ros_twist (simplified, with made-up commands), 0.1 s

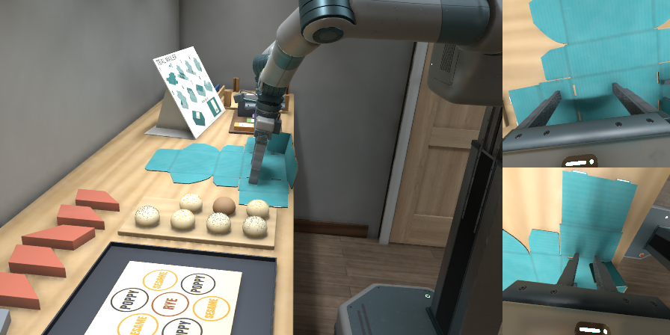R 596 -115 26, -5 29 -96, -100 -3 4, 35. L 617 77 16, 14 0 -99, 1 -100 0, 128. Base. Camera 581 1232 489, 4 -93 -37, -100 -6 5

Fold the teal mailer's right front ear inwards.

right_twist: {linear: {x: -0.083, y: 0.104, z: -0.006}, angular: {x: 0.08, y: 0.06, z: 0.01}}
right_gripper: {position: 0.035}
left_twist: {linear: {x: 0.000, y: 0.000, z: 0.000}, angular: {x: 0.00, y: 0.00, z: 0.00}}
left_gripper: {position: 0.128}
cmd_vel: {linear: {x: 0.000, y: 0.000}, angular: {z: 0.00}}
